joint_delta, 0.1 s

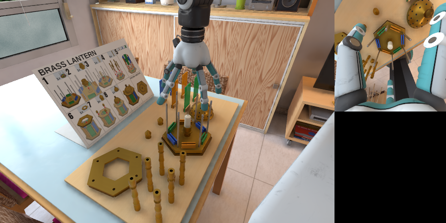R joints 6 16 123 0 41 157, 490 -42 207, 0 0 -100, -95 -30 0, 158, tips 0 -89 147, 112 -37 130, 52 72 147, -52 72 147, -105 -34 136. Torso joints 693. Camera 146 329 488, 63 -52 -58, -64 -77 -1

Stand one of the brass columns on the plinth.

R499500500500500501500t500507500i500500500m499498500r501499500l493498493
